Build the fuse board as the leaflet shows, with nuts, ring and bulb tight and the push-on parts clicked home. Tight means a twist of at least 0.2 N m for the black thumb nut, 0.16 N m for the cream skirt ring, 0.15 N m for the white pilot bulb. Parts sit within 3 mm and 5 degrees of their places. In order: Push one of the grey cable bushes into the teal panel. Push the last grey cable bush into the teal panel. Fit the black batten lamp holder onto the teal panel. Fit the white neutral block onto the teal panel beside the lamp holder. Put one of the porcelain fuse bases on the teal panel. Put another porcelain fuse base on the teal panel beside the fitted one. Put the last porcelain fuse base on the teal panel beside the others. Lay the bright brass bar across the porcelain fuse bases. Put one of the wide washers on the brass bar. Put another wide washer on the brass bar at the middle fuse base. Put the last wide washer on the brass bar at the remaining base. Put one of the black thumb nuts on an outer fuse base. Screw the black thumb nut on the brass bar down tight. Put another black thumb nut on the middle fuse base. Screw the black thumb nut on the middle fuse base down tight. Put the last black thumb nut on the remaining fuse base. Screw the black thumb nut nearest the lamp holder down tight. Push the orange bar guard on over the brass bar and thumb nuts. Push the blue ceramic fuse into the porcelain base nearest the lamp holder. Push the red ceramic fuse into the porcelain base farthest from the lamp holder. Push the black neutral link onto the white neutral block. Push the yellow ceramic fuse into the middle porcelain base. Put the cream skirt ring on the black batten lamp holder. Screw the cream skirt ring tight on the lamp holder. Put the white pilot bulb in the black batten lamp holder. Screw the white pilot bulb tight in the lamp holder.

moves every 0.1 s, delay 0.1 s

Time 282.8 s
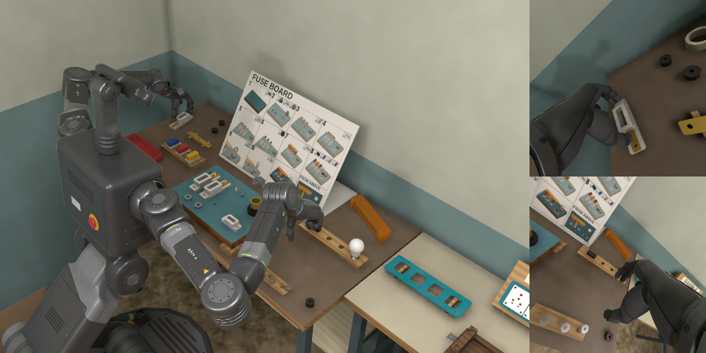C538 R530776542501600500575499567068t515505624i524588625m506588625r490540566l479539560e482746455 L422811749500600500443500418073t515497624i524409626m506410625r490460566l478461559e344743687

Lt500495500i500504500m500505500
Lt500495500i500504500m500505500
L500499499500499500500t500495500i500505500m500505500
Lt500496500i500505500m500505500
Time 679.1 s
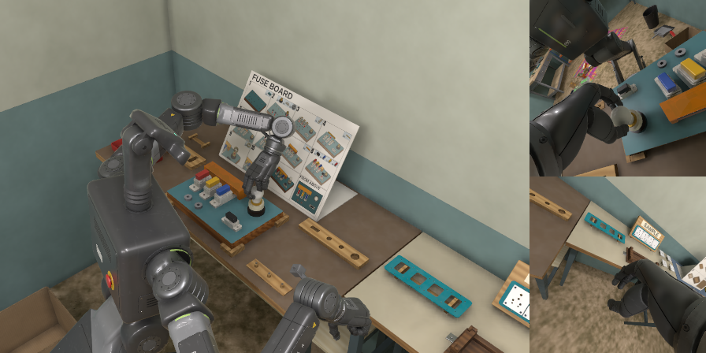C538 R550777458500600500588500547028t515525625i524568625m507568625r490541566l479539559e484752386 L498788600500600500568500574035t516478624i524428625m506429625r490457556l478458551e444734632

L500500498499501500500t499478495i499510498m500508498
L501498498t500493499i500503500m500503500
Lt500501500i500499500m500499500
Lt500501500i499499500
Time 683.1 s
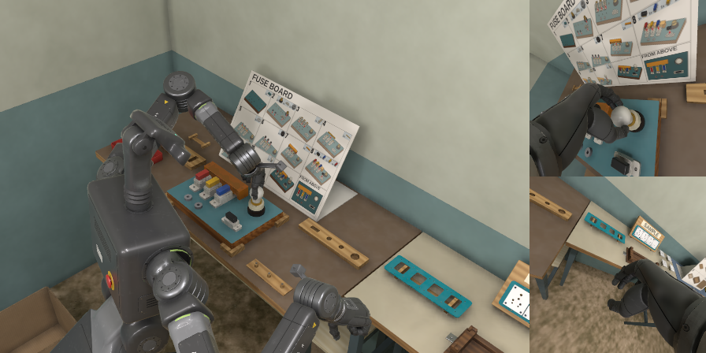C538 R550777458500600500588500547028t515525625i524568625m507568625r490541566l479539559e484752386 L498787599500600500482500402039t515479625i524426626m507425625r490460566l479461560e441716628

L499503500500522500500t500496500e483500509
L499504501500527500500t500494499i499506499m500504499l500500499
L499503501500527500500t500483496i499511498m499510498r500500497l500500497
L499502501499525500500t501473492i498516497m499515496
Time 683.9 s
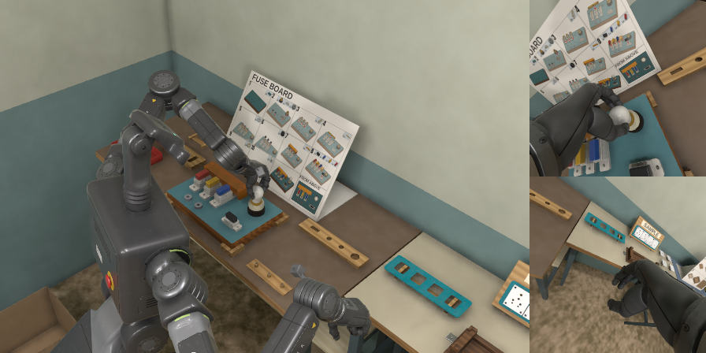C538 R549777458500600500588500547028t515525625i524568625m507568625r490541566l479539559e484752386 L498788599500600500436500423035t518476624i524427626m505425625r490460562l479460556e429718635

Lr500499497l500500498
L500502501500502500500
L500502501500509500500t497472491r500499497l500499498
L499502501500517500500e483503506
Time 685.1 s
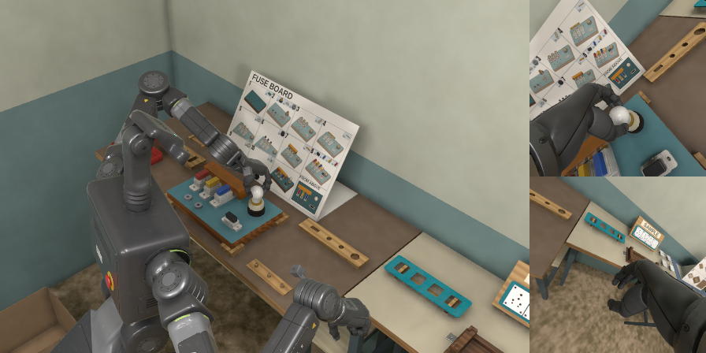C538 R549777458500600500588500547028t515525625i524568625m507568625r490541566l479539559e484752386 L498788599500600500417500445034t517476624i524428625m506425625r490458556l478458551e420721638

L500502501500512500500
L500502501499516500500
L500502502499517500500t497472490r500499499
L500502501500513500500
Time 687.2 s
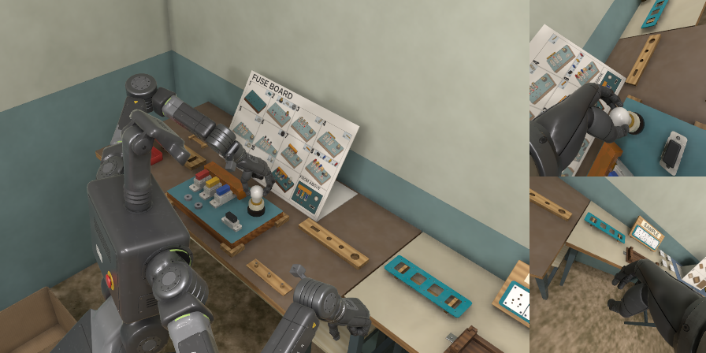C538 R550777458500600500588500547028t515525625i524568625m507568625r490541566l479539559e484752386 L498788599500600499401500487038t516479625i524428626m506425625r490457556l478458551e409725641

Lt499502500i500497500m500497500
Lt499509500i500492500m500493500r500501504l500501503
Lm500495500r500501503
Lt500505500m500498500r500502506l501502506
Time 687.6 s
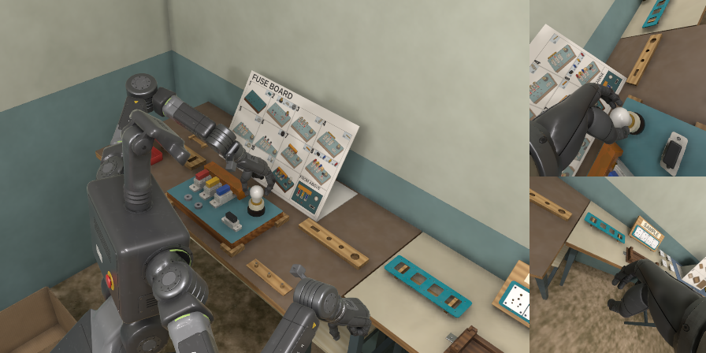C538 R550777458500600500588500547028t515525625i524568625m507568625r490541566l479539559e484752386 L498788599500600500401500486045t515482625i524424626m506420625r490458557l478459552e410724641

Lm500501500r500501504l500501503
Lr500500504l500500503
L500500500r500500503l500500502
hold
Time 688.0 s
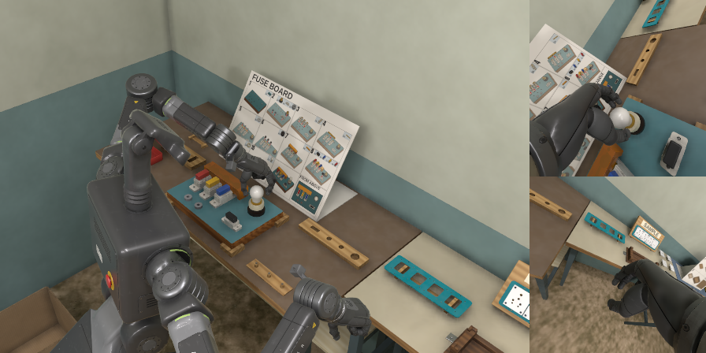C538 R550777458500600500588500547028t515525625i524568625m507568625r490541566l479539559e484752386 L498788599500600500401500486054t515488625i524419626m506419625r490459563l478460557e410724641

Lr500500502l501500501
Lr500500502l501500501
hold
Ll500501501
L500493501
L500482501
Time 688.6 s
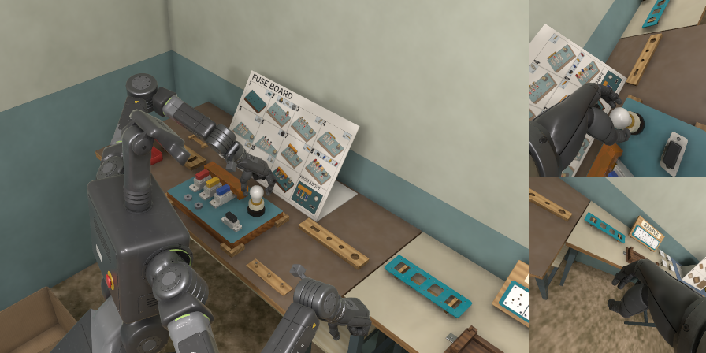C538 R550777458500600500588500547028t515525625i524568625m507568625r490541566l479539559e484752386 L498788599500600500401500486054t515488625i524419626m506419625r490459566l479461559e410724641

L499473501e494488497
L497469502e491488497
L490471509500498500500e483493498
L479476519500495500500e470502500
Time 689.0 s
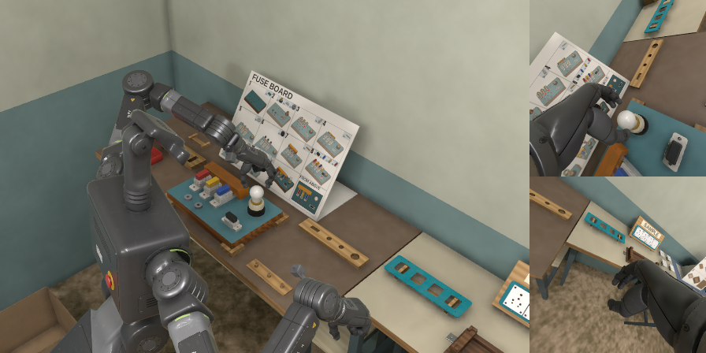C538 R550777458500600500588500547028t515525625i524568625m507568625r490541566l479539559e484752386 L498780599500600500401500486054t515488625i524419626m506419625r490459566l478461560e408721640

L467484529500493500500
L459491535500492500500
L456495537500491500500
L456496538500491501500
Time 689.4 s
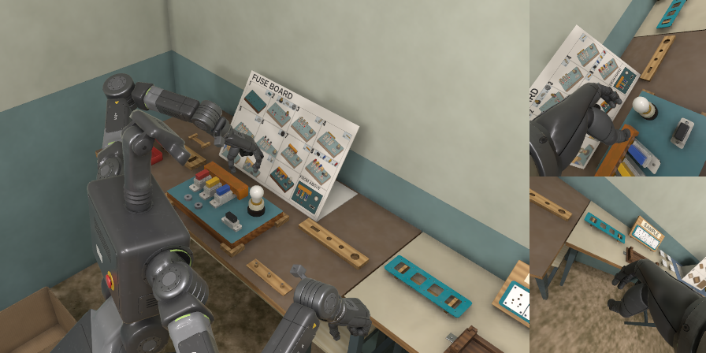C538 R550777458500600500588500547028t515525625i524568625m507568625r490541566l479539559e484752386 L486771610501600500403501477054t515488625i524419626m506419625r490459566l478461560e391726640

L456497538500491501500
L456498538500491501500
L458498537500491501500
L460498535500491501500
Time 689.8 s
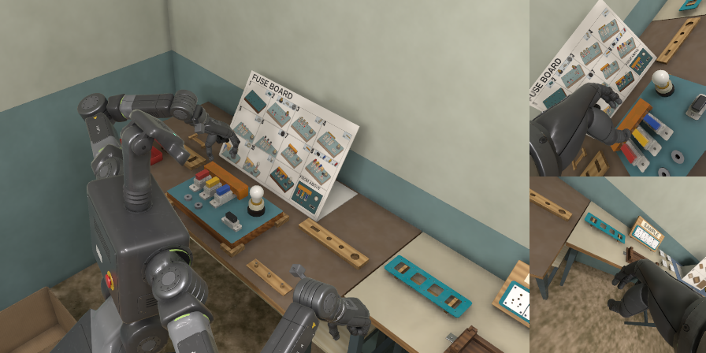C538 R549777458500600500588500547028t515525625i524568625m507568625r490541566l479539559e484752386 L468770625501600500407501465054t515488625i524419626m506419625r490459566l478461560e371742637

L467498529500493501500e478529486
L477498521500495501500e488521491
L488499513501497501500
hold
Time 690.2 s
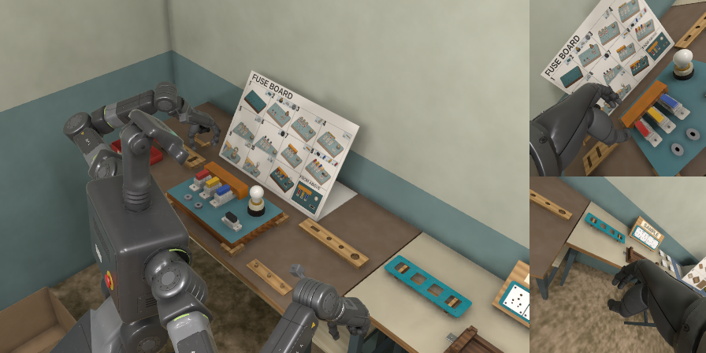C538 R549776458500600500588500547028t515525625i524568625m507568625r490541566l479539559e484752386 L454769637501600499411500455054t515488625i524419626m506419625r490459566l478461560e361754631

hold
L501499500500500500500
hold
hold
hold
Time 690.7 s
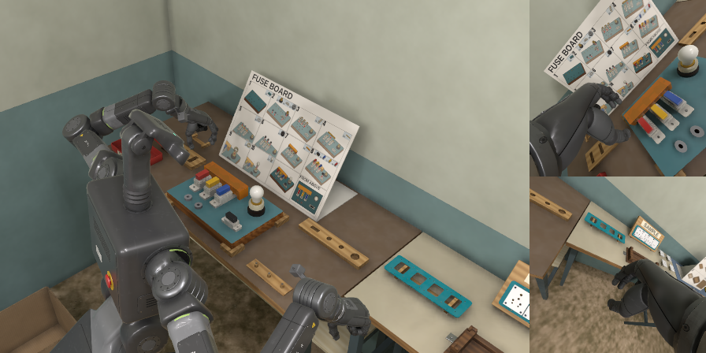C538 R549777458500600500588500547028t515525625i524568625m507568625r490541566l479539559e484752386 L453769639500600500411500454054t515488625i524419626m506419625r490459566l478461560e361755630

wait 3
L502500501
hold
L502500500
hold
hold
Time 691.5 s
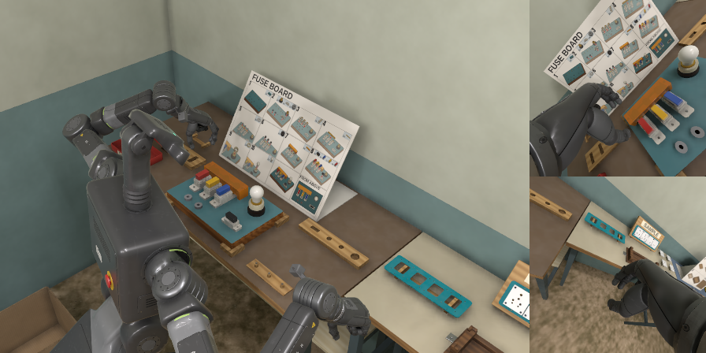C538 R549777458500600500588500547028t515525625i524568625m507568625r490541566l479539559e484752386 L453769639500600500411500454054t515488625i524419626m506419625r490459566l478461560e361755631

hold
hold
hold
hold
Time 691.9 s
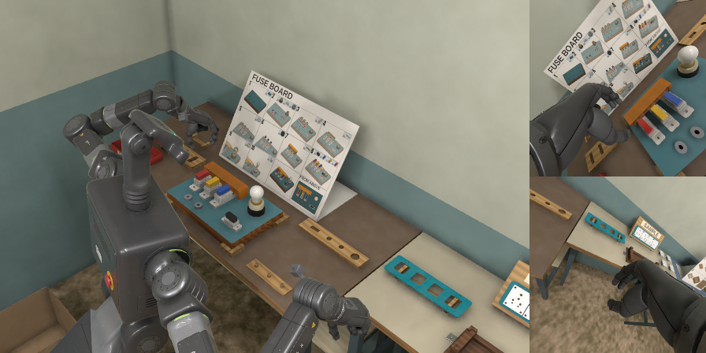C538 R549777458500600500588500547028t515525625i524568625m507568625r490541566l479539559e484752386 L453769638500600500411500454054t515488625i524419626m506419625r490459566l478461560e361755631

hold
hold
hold
hold
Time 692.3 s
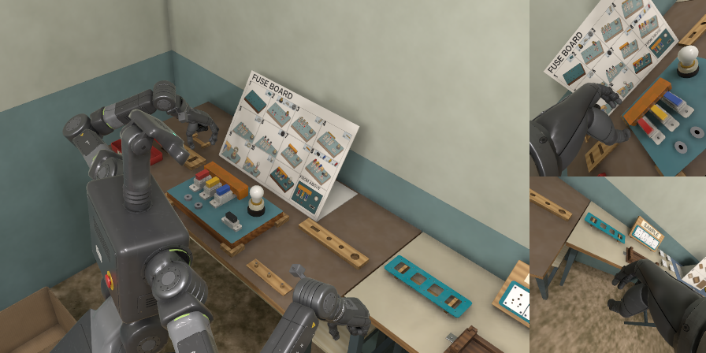C538 R549777458500600500588500547028t515525625i524568625m507568625r490541566l479539559e484752386 L453769638500600500411500454054t515488625i524419626m506419625r490459566l478461560e361755631

done
